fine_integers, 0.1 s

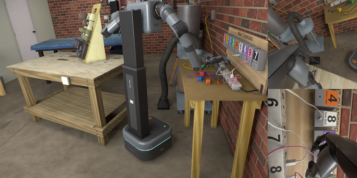R 261 -660 975, -6 -91 -42, 84 -27 47, 14, tips 18 26 107, 26 67 109, 6 44 75, -13 40 66. L 182 521 1162, -21 -4 -98, -92 34 18, 71, tips 17 13 122, 29 -104 124, 6 -44 75, -13 -40 67. Base. Camera -1113 -1315 1438, 55 74 -39, 78 -62 -8
26100,-65978,97540,18365,9639,-6930,1353,1763,2555,10722,2582,6716,10856,560,4399,7455,-1307,3981,6639,18154,52103,116183,17030,-24062,-1326,7052,1657,1315,12174,2884,-10387,12423,560,-4387,7473,-1310,-4023,6671,0,0,0

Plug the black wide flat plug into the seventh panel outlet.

26222,-63667,98462,18796,9816,-6456,1522,1764,2433,10710,2584,6837,10847,560,4397,7565,-1310,4015,6728,18151,52136,116170,17027,-24062,-1320,7052,1665,1291,12219,2879,-10577,12419,560,-4340,7481,-1312,-4023,6682,-2,0,-1
